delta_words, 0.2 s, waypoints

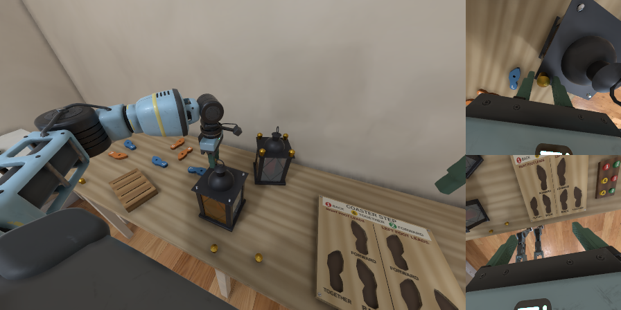R 381 187 128, 0 100 0, 92 0 -39, 110. L -70 402 437, -1 100 -1, -21 -1 -98, 36. Base. Head 23 40. Camera 592, 0 65 76, 100 0 0

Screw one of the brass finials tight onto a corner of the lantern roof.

R right 0 L ccw 19
